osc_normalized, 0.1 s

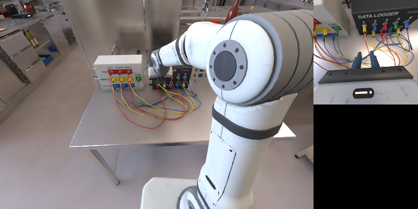R 592 172 171, 52 6 -85, 11 -99 0, 24. Base. Head 3 46. Camera 4 154 591, 70 4 -72, 5 -100 0

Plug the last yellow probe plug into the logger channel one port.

[-0.065, -0.009, 0.030, 0.000, 0.000, 0.000, 0.56, 0.000, 0.000, 0.000, 0.000, 0.000]
